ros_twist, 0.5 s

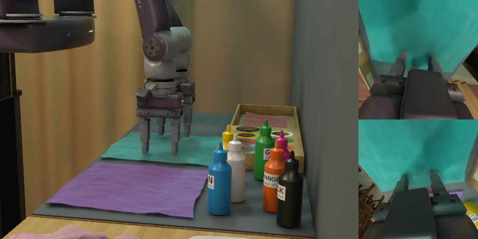R 442 -316 24, -1 1 -100, 100 0 -1, 55. L 444 -158 26, -1 1 -100, -100 0 1, 55. Base. Camera 685 -1446 337, -17 96 -21, 98 18 1

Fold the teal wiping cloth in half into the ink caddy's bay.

right_twist: {linear: {x: -0.001, y: -0.001, z: -0.024}, angular: {x: 0.01, y: 0.01, z: 0.00}}
right_gripper: {position: 0.055}
left_twist: {linear: {x: 0.000, y: 0.000, z: -0.025}, angular: {x: 0.00, y: 0.00, z: 0.00}}
left_gripper: {position: 0.055}
cmd_vel: {linear: {x: 0.000, y: 0.000}, angular: {z: 0.000}}
